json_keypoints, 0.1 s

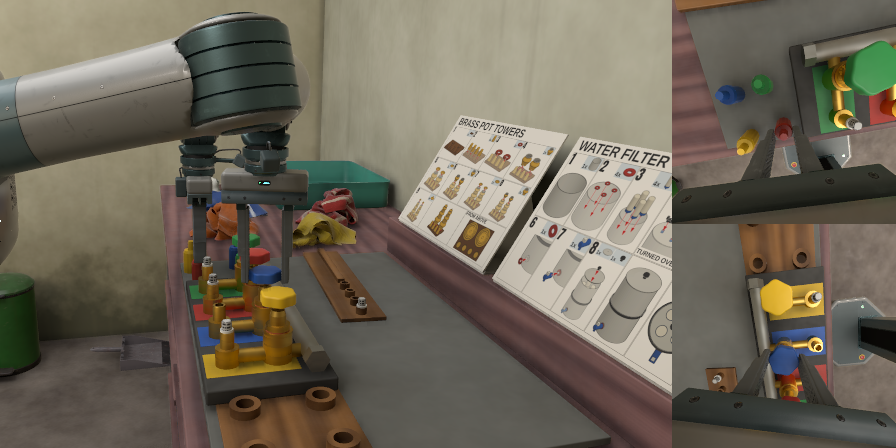R 516 -133 954, 1 0 -100, -97 26 -1, 51. L 439 182 894, 0 0 -100, -5 -100 0, 32. Base. Camera 344 -1045 1277, 29 92 -25, 96 -29 4
{"right": {"points": [515.5, -132.9, 1073.7, 550.5, -142.2, 953.9, 481.9, -123.9, 953.5]}, "left": {"points": [439.8, 182.6, 1014.4, 438.0, 156.2, 894.5, 440.7, 208.6, 894.4]}, "base": [0.0, 0.0, 0.000]}

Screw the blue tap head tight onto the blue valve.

{"right": {"points": [516.4, -133.1, 1072.2, 533.9, -158.6, 952.2, 498.9, -108.3, 952.1]}, "left": {"points": [440.2, 182.6, 1014.4, 438.3, 156.4, 894.5, 441.0, 208.7, 894.4]}, "base": [0.1, 0.0, 0.000]}
